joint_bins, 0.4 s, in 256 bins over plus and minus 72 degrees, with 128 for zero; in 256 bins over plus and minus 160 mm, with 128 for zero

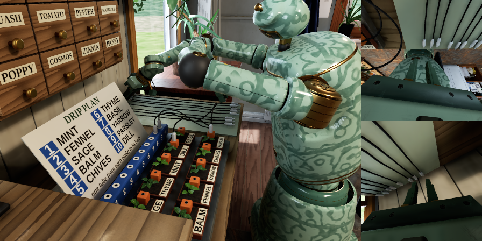R joints 125 21 -107 76 -139 74 -110, 796 -134 60, 67 -9 -73, 32 93 18, 22. L joints 128 1 -90 95 -83 108 39, 377 -66 104, -46 3 -89, -32 -94 13, 21. Torso joints 86. Base. Camera 422 882 463, 11 -89 -44, -99 -12 -1

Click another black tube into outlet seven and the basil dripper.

120 117 127 96 135 109 98 50 112 121 117 112 137 135 130 49 128 128 128 128
